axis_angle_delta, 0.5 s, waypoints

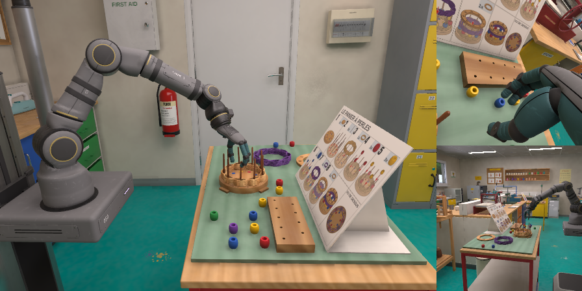R 534 125 150, 3 0 -100, 68 -73 2, 36, tips 13 15 105, 20 63 105, 6 64 105. Base. Camera 538 -707 495, -7 94 -33, 100 6 -3

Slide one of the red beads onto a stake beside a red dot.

position: 5.9 -20.0 -4.8; rotation: 0.03 0.05 -1.00 30.1; gripper: 3.6; thumb: 0.0 0.0 0.0; index: 0.0 0.0 0.0; middle: 0.0 0.0 0.0
base: 0.0 0.0 0.0
